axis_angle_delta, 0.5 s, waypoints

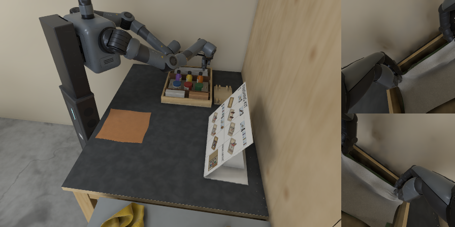R 734 -241 886, -2 1 -100, 78 63 -1, 0, tips 18 44 121, 24 57 124, 6 54 123, -14 43 56. L 617 -96 888, 3 -3 -100, -78 -63 0, 0, tips 17 -43 121, 24 -57 124, 6 -55 123, -14 -43 57. Base. Camera -456 -1138 1679, 53 55 -64, 73 -69 1

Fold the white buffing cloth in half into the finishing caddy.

right position: 0.2 0.2 -0.4; rotation: -0.39 -0.68 -0.62 0.1; thumb: 0.3 2.1 -1.0; index: -0.1 -1.2 -0.5; middle: 0.0 -1.0 -0.5; ring: 0.0 0.0 0.0
left position: 0.2 0.2 -0.3; rotation: 0.27 -0.90 0.35 0.1; thumb: 0.4 -2.0 -0.9; index: -0.1 1.3 -0.5; middle: 0.0 0.9 -0.4; ring: 0.0 0.0 0.0
base: 0.0 0.0 0.0
